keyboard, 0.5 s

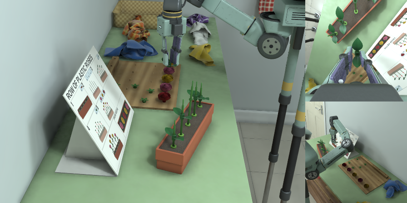R 75 548 1434, 0 100 0, -89 0 -45, 21. Base. Camera 806, 1 44 90, 100 -3 0

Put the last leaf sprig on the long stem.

> d37 r36 s108 q5 x6
